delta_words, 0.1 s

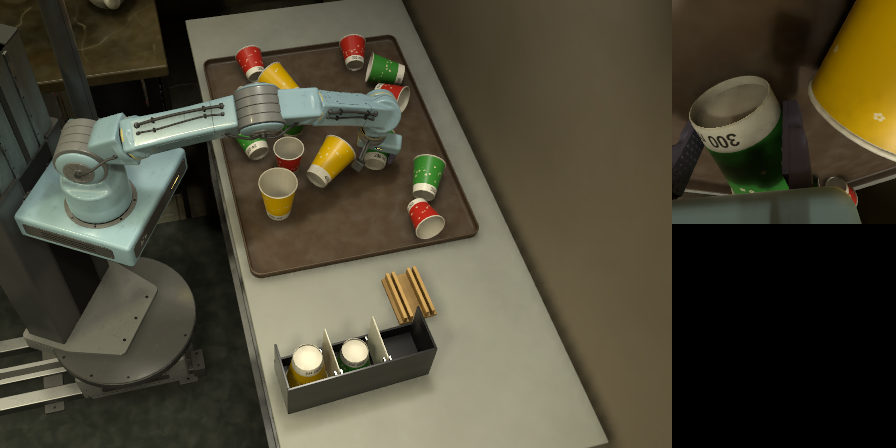R 149 1471 1260, -12 98 17, -98 -14 11, 64. Base. Camera 2335, 4 82 58, 100 -5 0

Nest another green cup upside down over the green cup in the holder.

R right 0 tipaway 0 close 3 B500500500
